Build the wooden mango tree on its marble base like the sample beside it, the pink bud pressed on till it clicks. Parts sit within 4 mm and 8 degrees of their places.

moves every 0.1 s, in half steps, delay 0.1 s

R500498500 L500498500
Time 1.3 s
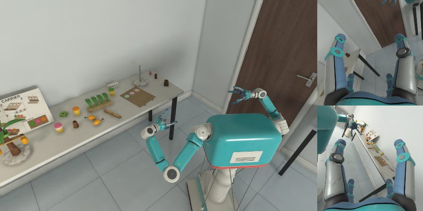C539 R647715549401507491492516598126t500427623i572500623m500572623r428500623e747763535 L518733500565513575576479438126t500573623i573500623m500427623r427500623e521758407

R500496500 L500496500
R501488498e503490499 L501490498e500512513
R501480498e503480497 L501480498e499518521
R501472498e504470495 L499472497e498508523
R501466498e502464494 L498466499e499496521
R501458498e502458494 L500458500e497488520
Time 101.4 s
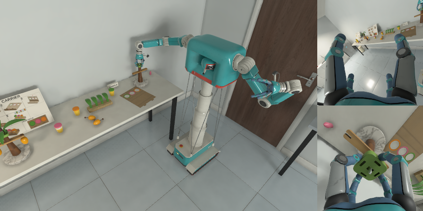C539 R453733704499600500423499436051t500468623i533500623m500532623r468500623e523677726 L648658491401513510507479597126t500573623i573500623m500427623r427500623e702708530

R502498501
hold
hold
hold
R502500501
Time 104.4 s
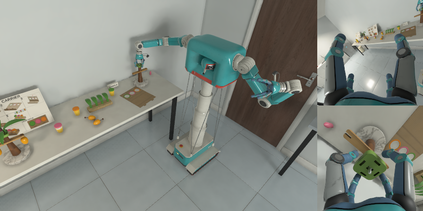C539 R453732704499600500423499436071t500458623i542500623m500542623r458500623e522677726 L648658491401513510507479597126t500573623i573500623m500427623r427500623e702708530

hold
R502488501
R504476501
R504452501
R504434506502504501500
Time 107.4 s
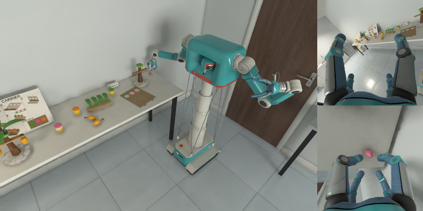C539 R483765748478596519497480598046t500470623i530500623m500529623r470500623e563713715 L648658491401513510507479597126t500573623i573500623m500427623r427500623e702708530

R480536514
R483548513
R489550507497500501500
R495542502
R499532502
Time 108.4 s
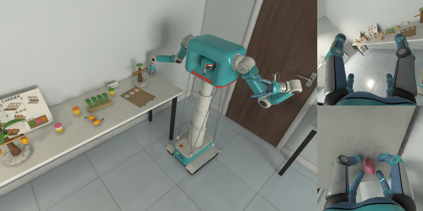C539 R479781751478596518498481598046t500470623i530500623m500529623r470500623e555715712 L648658491401513510507479597126t500573623i573500623m500427623r427500623e702708530

Rt500505500i496500500m500495500r504500500
Ri495500500r505500500
Rt500505500m500494500
Rt500505500i495500500m500494500r505500500
Rt500505500i495500500m500494500r505500500
Rt500505500i495500500m500494500r505500500
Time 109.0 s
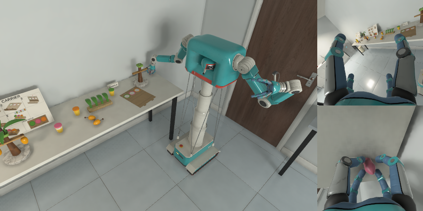C539 R479781751478596518498481598030t500478623i523500623m500522624r477500623e555715712 L648658491401513510507479597126t500573623i573500623m500427623r427500623e702708530

Rt500505500i495500500m500494500r505500500
Rt500505500i495500500m500494500r505500500
Rt500505500i495500500m500494500r505500500
Rt500501500i495500500m500499499r505500500
Ri495500500m500499499r505500500
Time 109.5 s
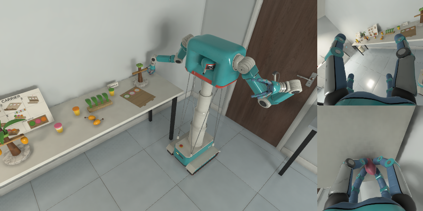C539 R479781751478596518498481598021t500483624i517500624m500517625r483500624e555715712 L648658491401513510507479597126t500573623i573500623m500427623r427500623e702708530

Rt500505498i496500498m500492497r504500498
Rt500509496i491500495m500487494r509500495
Rt500512494i487500492m500483491r514500492
Rt500511495i487500493m500484492
Ri488500494
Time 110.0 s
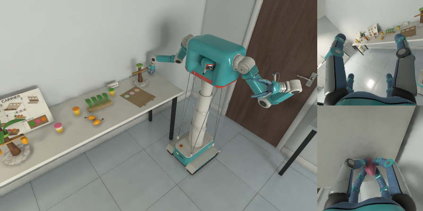C539 R479781751478596518498481598018t500484623i516500622m500515623r484500623e555715712 L648658491401513510507479597126t500573623i573500623m500427623r427500623e702708530

Rm500485493
hold
hold
R501486498
R501472498
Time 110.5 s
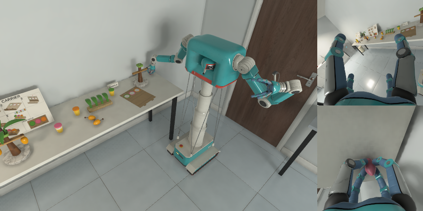C539 R479780751478596518497481598018t500484623i516500622m500515623r484500623e556714712 L648658491401513510507479597126t500573623i573500623m500427623r427500623e702708530

R500448500
R499422497503498499500
R494398487504486499500
R488386479508474503500
R485384471519468511500
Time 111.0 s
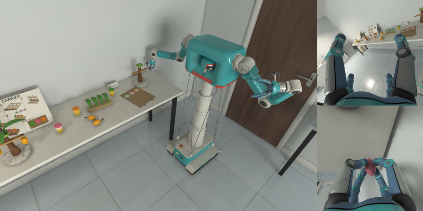C539 R478758748475595519488478597018t500484623i516500622m500515623r484500623e561711718 L648658491401513510507479597126t500573623i573500623m500427623r427500623e702708530

R482384466531464520500
R483386464538460520500e539476527
R482388462539456516500e529466533
R475392455527452503500
R469400449510450484500
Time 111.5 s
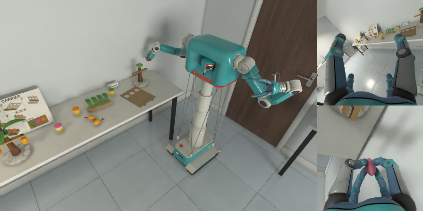C539 R472727738453582531458448574018t500484623i516500622m500515623r484500623e567703726 L649658491401513510507479597126t500573623i573500623m500427623r427500623e702708530

R462420444494452470500
R458442439484456462500
R454460431477458462500
R451470421474458465500e395452497
R445480410478460473500e405444494
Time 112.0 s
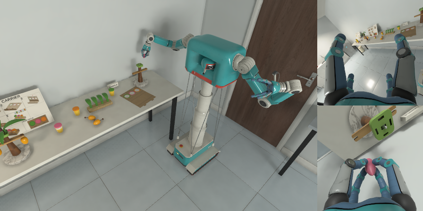C539 R461713719474596502418477552018t500484623i516500622m500515623r484500623e542687732 L648658491401513510507479597126t500573623i573500623m500427623r427500623e702708530

R443490408483464483500e415456483
R459510435490476492500
R480528467496488499500
R495522490m499486494
R501506498
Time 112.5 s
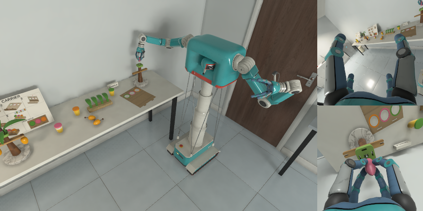C539 R453716704483598490408487536018t500484623i516500622m500515623r484500623e529683728 L648658491401513510507479597126t500573623i573500623m500427623r427500623e702708530

hold
hold
R500508500t500513493i485500492m499482491r517500491
R502516501t500521488i475500484m499471482r527500482
R502520501t500526482i468500476m499464473r534500474
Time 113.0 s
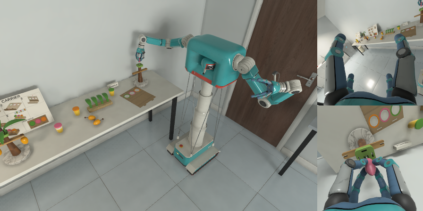C539 R453718704482598490408487537017t500485623i515500622m500515624r484500623e530684728 L648658491401513510507479597126t500573623i573500623m500427623r427500623e702708530

R500520500
R500522500t500526482i468500476r533500474
R500520500m499465473
R500512500500502500500m499465473
hold
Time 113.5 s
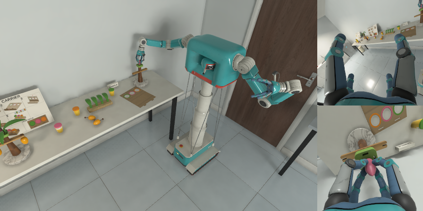C539 R453724704482598490408487537016t500485623i515500622m500515623r485500622e531686727 L648658491401513510507479597126t500573623i573500623m500427623r427500623e702708530

hold
hold
R500506500
R500512500
R500516500
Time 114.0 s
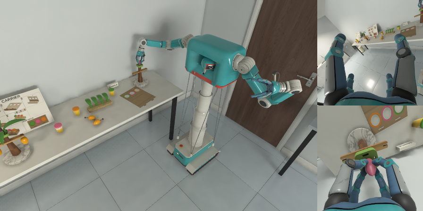C539 R453725704482598490408487537016t500485623i515500622m500515623r485500622e531687727 L649658491401513510507479597126t500573623i573500623m500427623r427500623e702708530

R500522500
R500522500
Rt500525483i467500475m500464471r532500475
hold
hold
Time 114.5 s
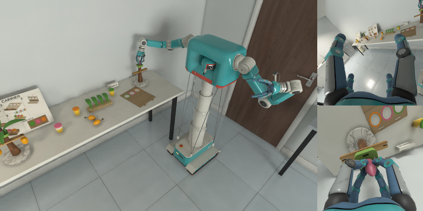C539 R453725704481598490408486537016t500486622i515500622m500515623r485500622e531687727 L649658491401513510507479597126t500573623i573500623m500427623r427500623e702708530

R500514500
R500508500
R500502500
R500496500
R500496500
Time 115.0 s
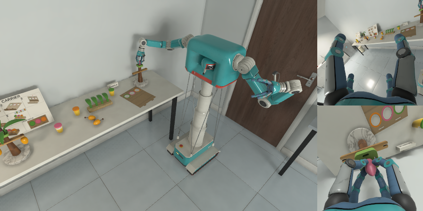C539 R453725704482598490408487537016t500485622i515500622m500515623r485500622e531687727 L648658491401513510507479597126t500573623i573500623m500427623r427500623e702708530

hold
hold
R500494500
hold
hold
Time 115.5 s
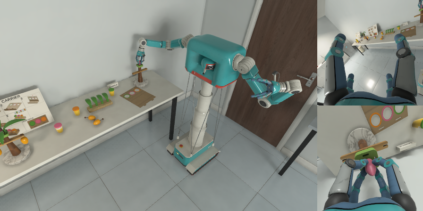C539 R453725704483598490408487537016t500485623i515500622m500515623r485500622e531687727 L648658491401513510507479597126t500573623i573500623m500427623r427500623e702708530

Rt500514493i481500490m500479489r518500490
Rt500501500i499500500m500499500r501500500
Rt500499500i501500500m500501500r499500500
Rt500498499i502500499m500502499r498500499
Rt500497499i503500499m500503499r498500499
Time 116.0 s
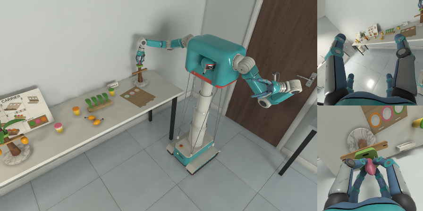C539 R453724704482598490408487537021t500483624i517500623m500517624r483500623e531687727 L648658491401513510507479597126t500573623i573500623m500427623r427500623e702708530

Rt500493499i508500500m500509499r493500500
Rt500489500i511500501m500512500r488500501
Rm500510500r491500501
Rm500505500
Rt500499500
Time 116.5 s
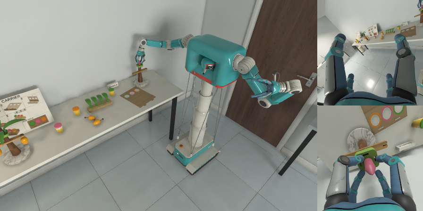C539 R453724704482598490408487537043t500471623i528500623m500528623r472500623e531687727 L648658491401513510507479597126t500573623i573500623m500427623r427500623e702708530

hold
hold
R500488500
R500476500
R501458498
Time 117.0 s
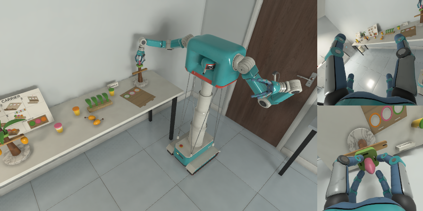C539 R453722704482598490408487537043t500471623i529500623m500528623r472500623e531686727 L648658491401513510507479597126t500573623i573500623m500427623r427500623e702708530

R501446492500498500500
R503446463502490501500
R504456427502482505500t500496500i504500500m500505500r495500500
R505476406504474512500t500489500i511500500m500511500r489500500
R504494404506468519500
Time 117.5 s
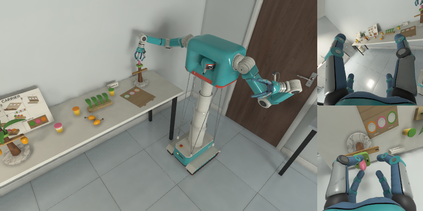C539 R454711690479597490405482525052t500467623i532500623m500532623r468500623e526682726 L648658491401513510507479597126t500573623i573500623m500427623r427500623e702708530

R506504424505472521500
R506502447502480518500
R503500473500488511500r498500500
Rm500501500
hold
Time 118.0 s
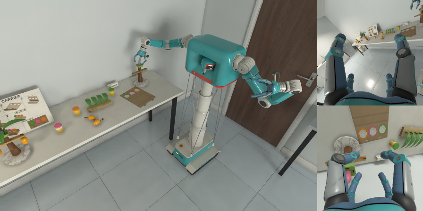C539 R454712678468594488405469509065t500461623i539500623m500539623r461500623e526685725 L648658491401513510507479597126t500573623i573500623m500427623r427500623e702708530

hold
hold
hold
B502500500
B509500500
B518500501
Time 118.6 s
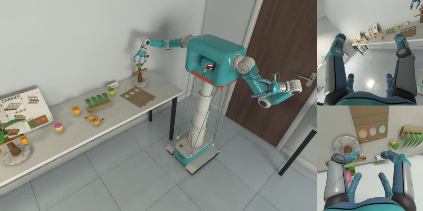C539 R454712678468594488405469509065t500461623i540500623m500539623r460500623e525685724 L648657491401513510507479598126t500573623i573500623m500427623r427500623e701708529

B527500501
B535500502
B543500503
B551500504
B557501505
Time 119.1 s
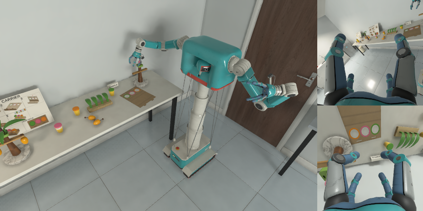C539 R442712668468594488405469509065t500461623i540500623m500539623r460500623e513685714 L636658481401513510507479598126t500573623i573500623m500427623r427500623e689708519

B562501506
B565500504
B568500504
B569501505
B568501504
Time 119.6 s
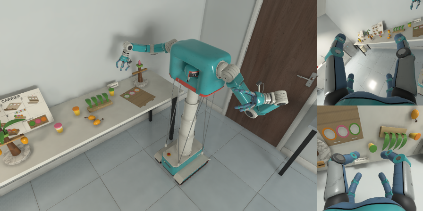C539 R411712642469594488405469508065t500461623i540500623m500539623r460500623e479685687 L607658458401513508506479598126t500573623i573500623m500427623r427500623e658708495

B566501502
B563501502
B559501501
B553501500
B546501500
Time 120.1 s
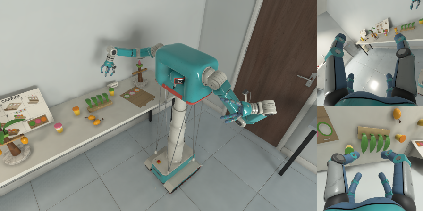C539 R383712618469594488405469506065t500461623i540500623m500539623r460500623e452685665 L582658436401513507504479598126t500573623i573500623m500427623r427500623e633708475

B539501499
B530501498
B521501498
B511501498
hold
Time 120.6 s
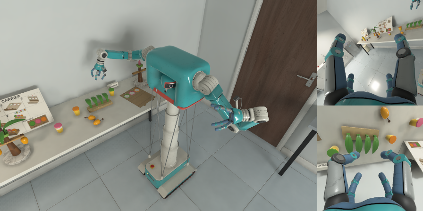C539 R370712606469594487405469506065t500461623i540500623m500539623r460500623e440685655 L569658426401513507504479598126t500573623i573500623m500427623r427500623e622708466

hold
hold
hold
hold
hold
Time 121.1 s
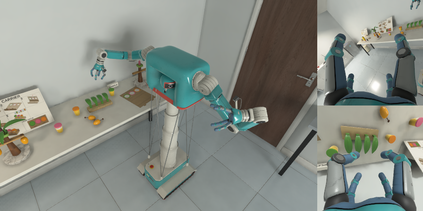C539 R370712607469594487405469506065t500461623i540500623m500539623r460500623e441685656 L569658426401513507504479598126t500573623i573500623m500427623r427500623e622708466

hold
hold
hold
hold
R501500479502492511500 B500500500
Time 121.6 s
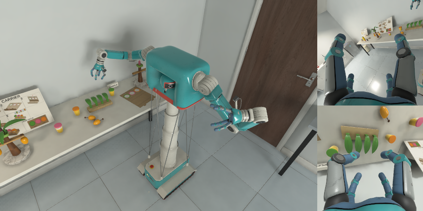C539 R370712607469594487405469506065t500461623i540500623m500539623r460500623e441685656 L569658426401513507504479598126t500573623i573500623m500427623r427500623e622708466

R503504456506482525500
R506506436509472539500
R506506424512468549500
R506506417517466553500
R506508411523462550500
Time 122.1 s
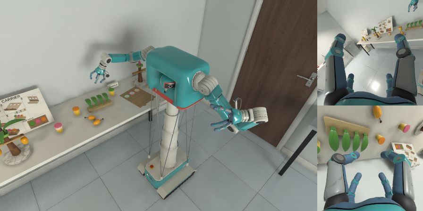C539 R371713592443581485421441483065t500461623i540500623m500539623r460500623e443690654 L569658426401513507504479598126t500573623i573500623m500427623r427500623e622708466

R507514401533458539500
R506522392541456527500
R502534399543454505500
R501548413545454482500
R500554434539456467500
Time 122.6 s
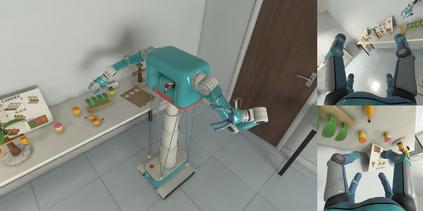C539 R372720565433572483452441436066t500461623i540500623m500539623r460500623e428691640 L569658426401513507504479598126t500573623i573500623m500427623r427500623e622708466

R499556449534460459500
R498562457528460457500
R498566459524458457500
R499578455521454459500
R499588449517452464500
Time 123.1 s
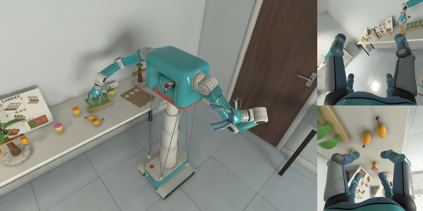C539 R372738551470595488470479407066t500461623i540500623m500539623r460500623e416690621 L569658426401513507504479598126t500573623i573500623m500427623r427500623e622708466

R502598448513454475500
R501600454510460484500
R500584475505474493500
R498558493501490498500
R499530502
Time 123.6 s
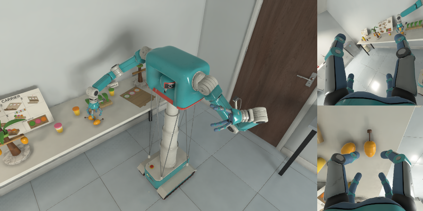C539 R372763540492599491500491400066t500461623i540500623m500539623r460500623e416697604 L569658426401513507504479598126t500573623i573500623m500427623r427500623e622708466

hold
hold
hold
R499498502
R499502502
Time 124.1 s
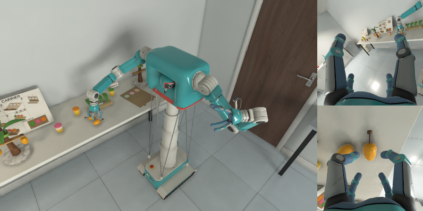C539 R372766540491599491500491400066t500461623i540500623m500539623r460500623e416697604 L569658426401513507504479598126t500573623i573500623m500427623r427500623e622708466

R501518503
R501538503
R501548503502500501500
R502550501
R500542500
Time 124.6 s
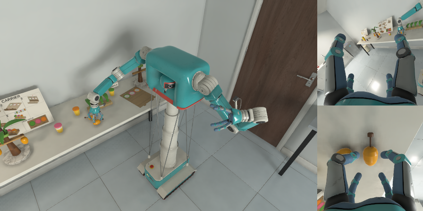C539 R372775541491599492500492400066t500461623i540500623m500539623r460500623e419701600 L569658426401513507504479598126t500573623i573500623m500427623r427500623e622708466

R500530500
R500518500
R502512501
hold
R502500501
